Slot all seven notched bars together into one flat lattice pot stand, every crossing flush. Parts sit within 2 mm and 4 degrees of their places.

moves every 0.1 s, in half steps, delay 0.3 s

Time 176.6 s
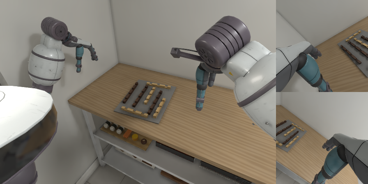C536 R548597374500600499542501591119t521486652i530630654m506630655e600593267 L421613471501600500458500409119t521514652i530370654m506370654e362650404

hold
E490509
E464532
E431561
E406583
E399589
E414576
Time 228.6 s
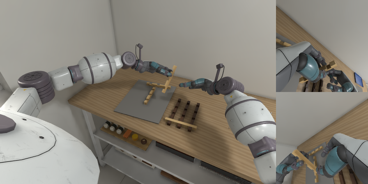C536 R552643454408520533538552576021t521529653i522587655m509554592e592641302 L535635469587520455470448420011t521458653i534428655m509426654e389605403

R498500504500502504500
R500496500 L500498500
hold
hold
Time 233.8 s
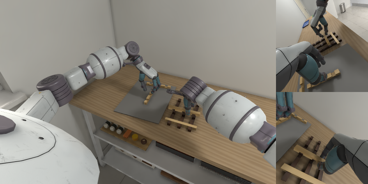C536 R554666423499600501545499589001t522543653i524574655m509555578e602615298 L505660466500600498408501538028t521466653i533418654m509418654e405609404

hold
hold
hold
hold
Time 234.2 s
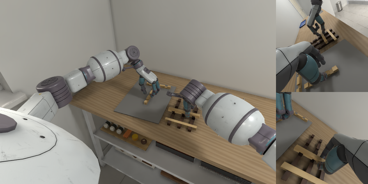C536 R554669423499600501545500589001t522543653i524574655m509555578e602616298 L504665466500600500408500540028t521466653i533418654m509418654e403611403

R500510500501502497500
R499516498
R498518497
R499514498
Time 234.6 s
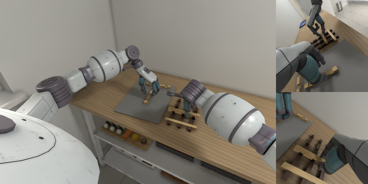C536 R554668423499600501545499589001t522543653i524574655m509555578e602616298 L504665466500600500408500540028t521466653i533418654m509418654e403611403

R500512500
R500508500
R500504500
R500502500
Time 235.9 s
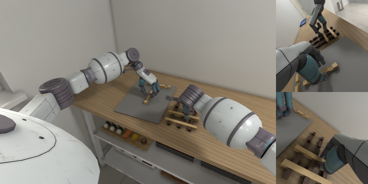C536 R554674423500600501546499589001t522543653i524574655m509555578e601618298 L504670468500600500408500539028t521466653i533418654m509418654e405613403

R502508499502500503500
R502504499 L500500500
hold
hold
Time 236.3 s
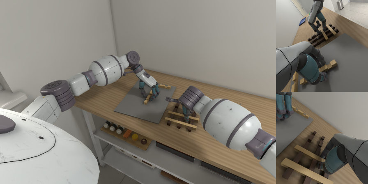C536 R554676423499600502546499589001t522543653i524574655m509555578e602620298 L504674469500600500408500539028t521466653i533418654m509418654e406615403

hold
Rt502507498i501492497 L500502500t500499500m500501500
Rt500502499i500497499 L500504500t500496500i500503500m500504500
Rt500499500i500501500 L500504500t500492500i500507500m500508500
Lt500490500i500510500m500510500
Ri500501500 Lt500499500i500499500m499500500
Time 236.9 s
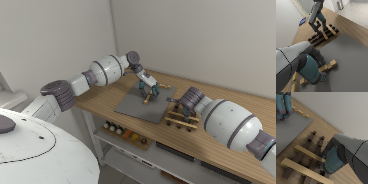C536 R554676423499600502546499589002t522543653i524574655m509555578e602620297 L504674469500600500408500539028t521466653i533418654m509418654e406615403

Rt500499500i500501500 Lt501496499i500500499m500501499
Rt500497500i499503500 Lt501491497i499502499m499503498
R500498500t500492500i499507500m500499504 L500496500t501488497i499506499m500507498
R500490500t500487500i499509500m500499507 L500472500
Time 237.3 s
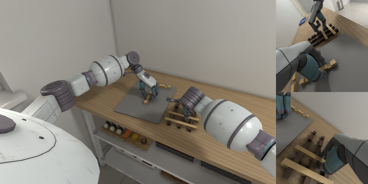C536 R554676423499600502546499589004t522541653i524576655m509555578e602620297 L504674469500600500408500539016t521460653i534424654m509424654e406616403

R500480500t500490500i499507500m500501509 L502442499497498499500e498468504
R500468500t500496500i499504500m500500508 L509428504486486500500i499506498
R500462500499500503500m499500507 L519432507473474498500t501490497m499506498
R502460503500500507500t500501501 L527454509461466498500
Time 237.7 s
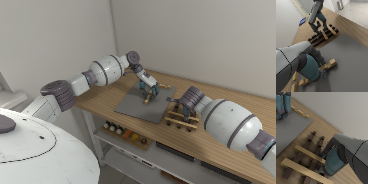C536 R554675423499600502546499589017t522532653i523584655m509554583e602619297 L504671469500600500408500539012t522457652i533424654m509426654e406613403

R507460507500502512500 L532468513456462497500
R511466514502506518500m500500502 L533476512456460497500
R513476518503506524500 L531476512456460497500
R511484517504506526500 L530476510456460497500
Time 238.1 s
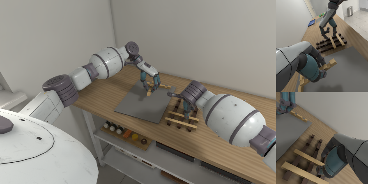C536 R554668423496600502546500589020t522530653i522586655m508554591e602616297 L507659469503598482403507523011t522457653i533425654m509426654e413609403

R512486516504506526500 L530478510457460496500
R512488516504508528500 L530480510458460498500
R513488518504508528500 L527480509456460497500
R512486519504506526500 L529478508456460497500e472516501
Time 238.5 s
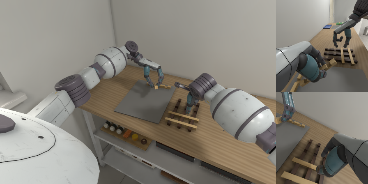C536 R556662427481598504549506587020t522530654i522586655m508554593e603616296 L515653471515587453401512490011t522457653i533425654m508426654e425609401

R513488518504506526500 L526480507456460497500e455520504
R511488517504506526500 L526480505457460496500
R511488517504508526500 L526480505457458496500
R512490516502508527500 L528482504456458497500
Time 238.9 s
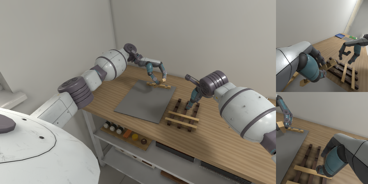C536 R557659430462592508551514585020t522530654i522586655m508554593e603619295 L522647472533568434409505459011t522457653i533425654m508426654e426611401

R512488516504506528500 L528480504455458495500
R511490517505506527500 L529480501456458494500
R511490517504508526500 L529480501457458496500t500490497i500505499e437510501
R511490517502508527500 L528480499456458497500e442500501
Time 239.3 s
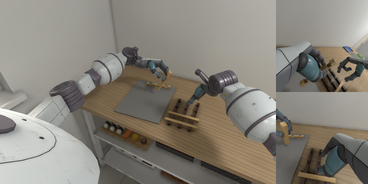C536 R559655435444582512552523582020t522530654i522586655m508554593e603623294 L529641473558541429427486433011t522457653i533425654m508426654e412618402

R511488517502506527500 L527478498456460497500e449492501
R511490517504506526500 L526482496459462495500e456486501
R511490517504508526500 L525482499465466496500
R511490517504508526500 L520484497470472497500
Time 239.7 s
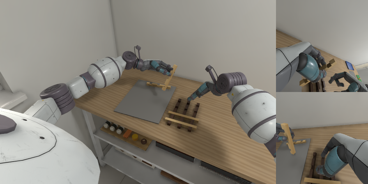C536 R561653439429569517551532580020t522530654i522586655m508554593e602626294 L536636474579517440449463422011t521457653i534425654m508426654e401619402

R511492517504506526500 L515488498478478499500
R509492518505506527500 L509496499488488500500
R508492516504508528500
R509490518502508527500
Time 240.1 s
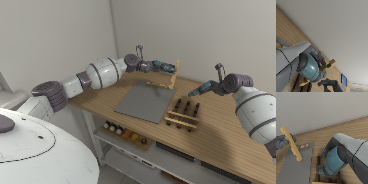C536 R562650442420556522548538579020t522530654i522586655m508554593e600629295 L541632474590502456464447423011t521457653i534425654m508426654e396615403

R509490518502508527500
R508490516504506526500
R508490516504506526500
R508492516502508527500
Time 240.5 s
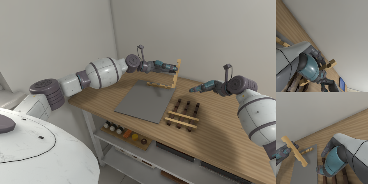C536 R564647446412538527544546577020t522530654i522586655m508554593e598634296 L542631474592500461468443425011t521457653i534425654m508426654e395613403

R508492516504508528500 L500500500
R506492517505508527500
R502492518504506526500
R487490520503504520500
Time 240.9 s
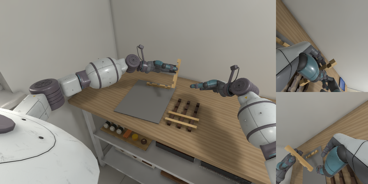C536 R566644450408520532538552576020t522530654i522586655m508554593e595638298 L542631474592500461468443425011t521457653i534425654m508426654e395613403

R470496523501504513500
R460496523501504509500
R459498518
R465498515
